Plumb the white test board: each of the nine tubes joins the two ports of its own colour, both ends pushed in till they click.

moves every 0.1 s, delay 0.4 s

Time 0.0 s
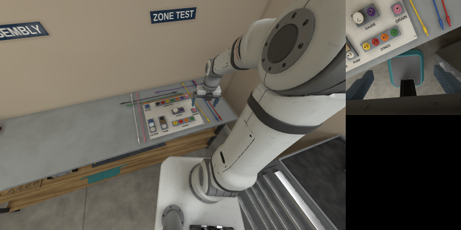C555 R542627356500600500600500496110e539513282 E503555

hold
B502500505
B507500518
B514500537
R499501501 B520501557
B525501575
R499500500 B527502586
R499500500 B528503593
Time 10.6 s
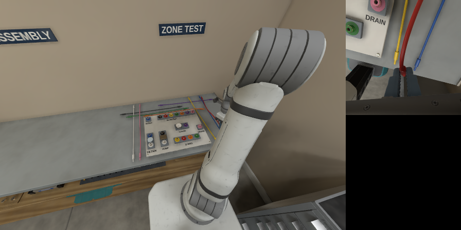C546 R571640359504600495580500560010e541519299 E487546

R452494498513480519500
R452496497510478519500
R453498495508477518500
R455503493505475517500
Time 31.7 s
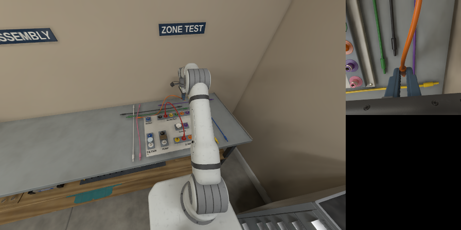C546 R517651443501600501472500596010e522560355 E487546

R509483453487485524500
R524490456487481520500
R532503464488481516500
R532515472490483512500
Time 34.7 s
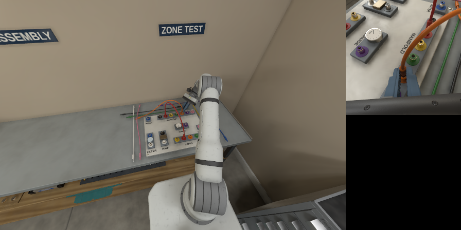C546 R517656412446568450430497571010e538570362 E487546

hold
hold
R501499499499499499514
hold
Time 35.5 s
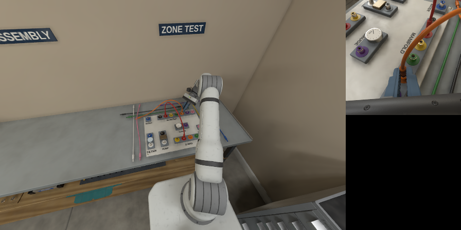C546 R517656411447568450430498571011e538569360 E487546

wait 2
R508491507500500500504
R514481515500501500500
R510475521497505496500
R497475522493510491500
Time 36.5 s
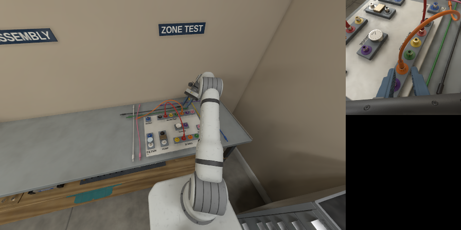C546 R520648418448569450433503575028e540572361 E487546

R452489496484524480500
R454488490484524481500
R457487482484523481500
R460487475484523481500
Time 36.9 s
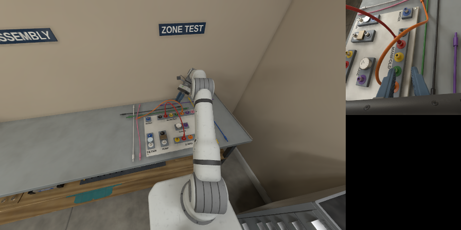C546 R504642423451572451463534586028e531573363 E487546

R463489470484523480500
R467492469484524480500
R470496474484524481500
R471500480484523481500
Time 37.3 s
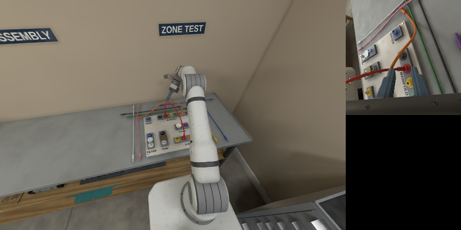C546 R487638419455574450501557582028e520567359 E487546

R471505487484523481500
R470508492484523480500
R471511496484524480500
R470513499484524481500
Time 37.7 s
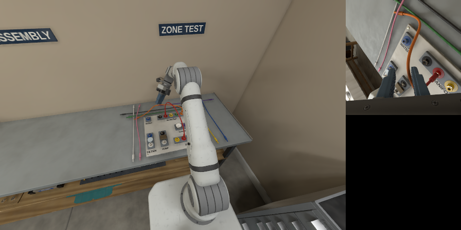C546 R470635405459575447550567555028e512557352 E487546

R470514502484524481500
R470515503483523481500
R469517504483523481500
R469519505484523481500
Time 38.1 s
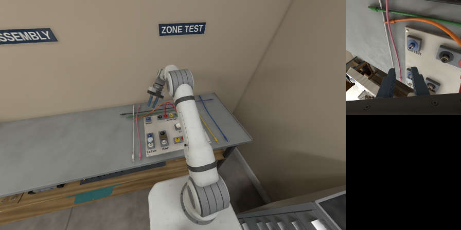C546 R459638402462574444579557523028e505559352 E487546

R471521505486522481500
R473523504487520483500
R479523502490515488500
R485520500494510493500
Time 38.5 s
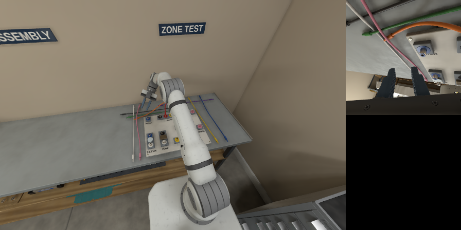C546 R446644403463570439593533481028e497571356 E487546

R493511499497505497500
R498503500499502499500
hold
hold
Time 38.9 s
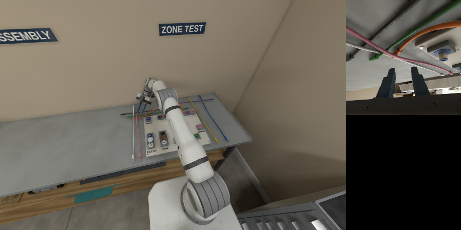C546 R434655405462568437587502451028e491586360 E487546

R502497501501508500496
R504494502501516499500
R505493501501524499500
R502497500502529498500
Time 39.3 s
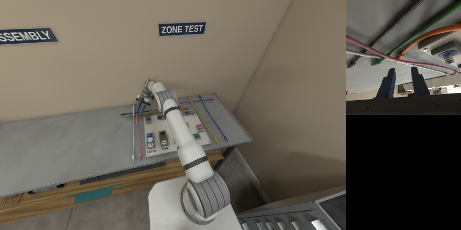C546 R433657405462567437585500448028e490589360 E487546

R501498498502529498500
R501497496502527499500
R499502496501521499500
R496506495500514499500
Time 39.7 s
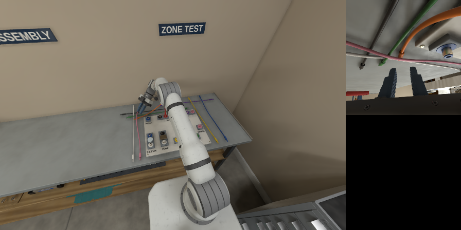C546 R434656405447569450568499427024e494577358 E487546

R496506497500507499500
hold
hold
R500500500
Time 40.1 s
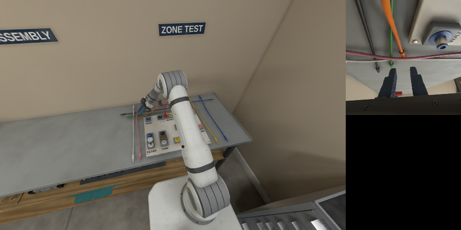C546 R434656404435571473539500408024e498560350 E487546

R499501500
R496507499500505500500
R493514497500509501500
R492519496500509501500
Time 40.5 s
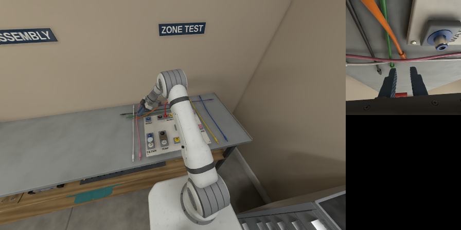C546 R433657403434571475535500406024e498558349 E487546

R492520497500507500500
R493517499500504500500
R496513499
hold
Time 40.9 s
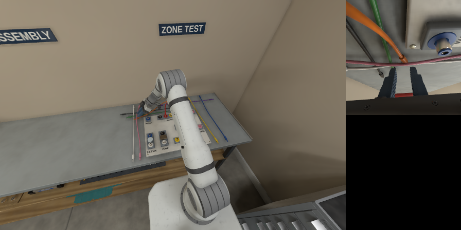C546 R431661403432571481527500404024e497558348 E487546

hold
hold
hold
hold
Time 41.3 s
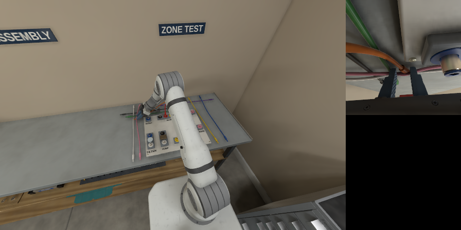C546 R429667402431570484522500403023e495561349 E487546

hold
hold
R499505499500500499490
R499504499500500499490
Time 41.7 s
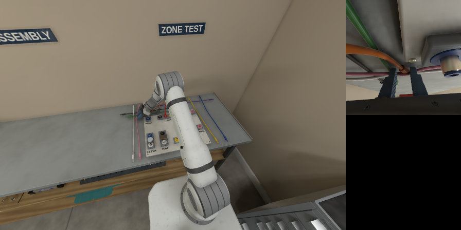C546 R429667402430570484522500403023e495561350 E487546

R499504500500500499490
R499504500500500499490
R500503499500500499492
R500504499500500499493
R499504500500500499494
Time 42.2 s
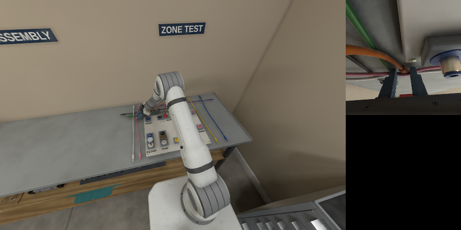C546 R429667402430570484522500403021e495561350 E487546

R499504500500500499495
R499504500500500499495
R500504500500501499495
hold
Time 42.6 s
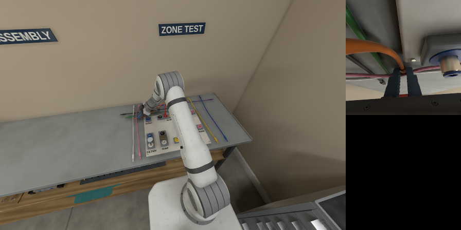C546 R429667402430570484522500403011e495561350 E487546

hold
hold
hold
R503491502501498497500
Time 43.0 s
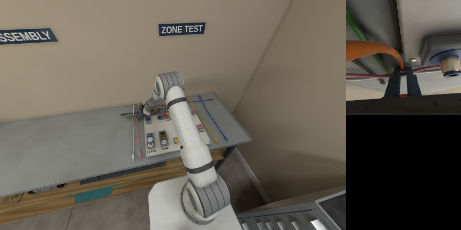C546 R429666402430570484522500403010e495561350 E487546

R508478504501495496500
R518466507502490495500
R529463509503485493500
R537464512504480491500
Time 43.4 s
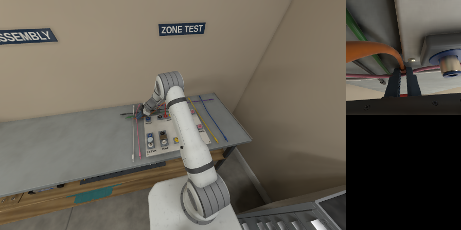C546 R429666402430570484522500402010e495561350 E487546

R542466513505477490500
R545470512506475490500
R548473510507474490500
R549476507509474490500
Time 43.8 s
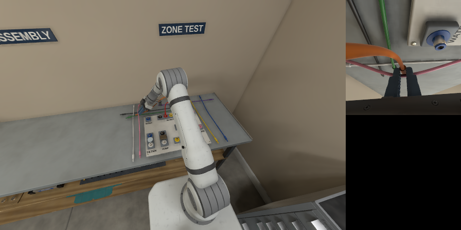C546 R436655405438575478535501406010e499556347 E487546

R550477505510474491500
R550479500511474492500
R551481497511473493500
R551483492512473495500
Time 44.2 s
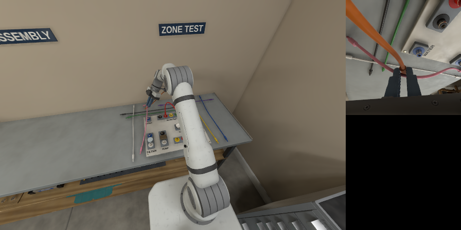C546 R455641410460585467566502425010e504554348 E487546

R551485488513474496500
R551487483513475496500
R549489479513475497500
R547491475514474499500
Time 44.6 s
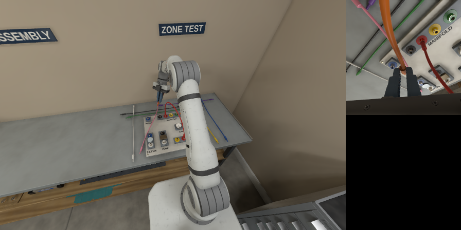C546 R476632411482594470589502455010e509547343 E487546

R545493472514474501500
R541495470514475502500
R537498470514476503500
R532500469513475504500
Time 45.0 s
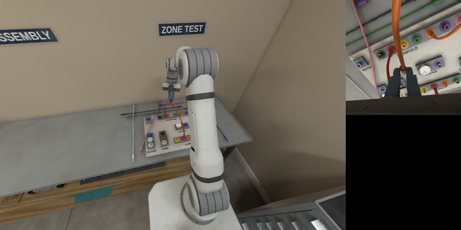C546 R498627405495599485600503492010e517533329 E487546

R528502469513475506500
R523504470513475507500
R519506470512475508500
R514508471511475510500
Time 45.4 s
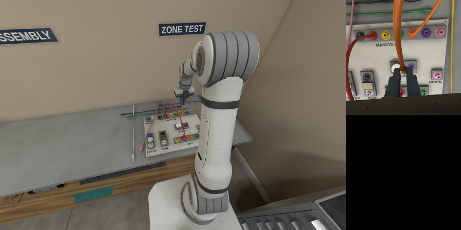C546 R516625392494600505595504530010e525521308 E487546

R511509473510475511500
R508511474510475512500
R506513474509475513500
R503517475508475513500
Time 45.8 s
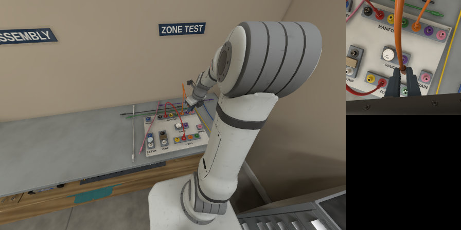C546 R526626379479596519578505563010e530517292 E487546

R501520476506475513500
R500524478505476513500
R499528481503479512500
R498528487501486509500
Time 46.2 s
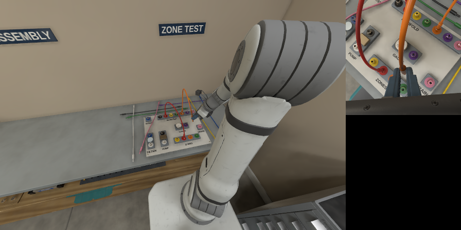C546 R530631367455587520549505587010e535517291 E487546

R499524493501493504500
R499513497501497501500
R500504499500499500500
hold
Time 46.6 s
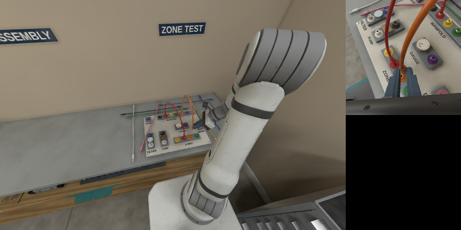C546 R530641358434575507517505598010e544521305 E487546

hold
hold
R498504499501500499500
R497507497502500498500
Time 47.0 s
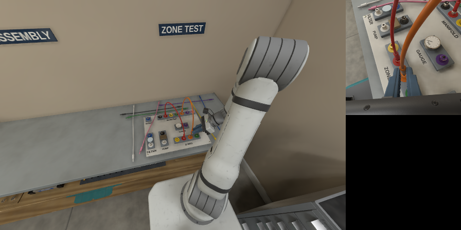C546 R530647356431572503510505599010e548525312 E487546

R497508498
R499506499
R500506500
R500507500
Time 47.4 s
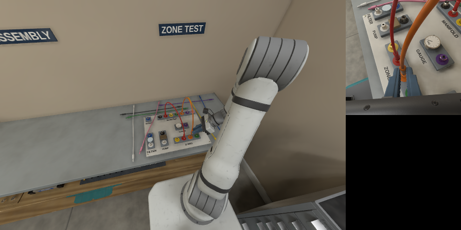C546 R529648356431573503510505599010e548525312 E487546

R500510500
R500512500500500499500
R499515500
R498516500
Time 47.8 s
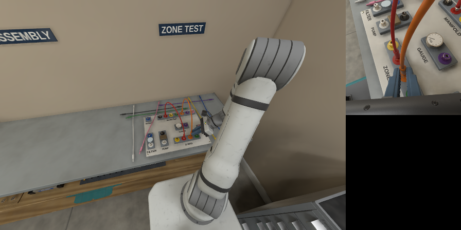C546 R529651355432573504510503599010e549526313 E487546

R498515500499500498500
R498514500
hold
R498510500
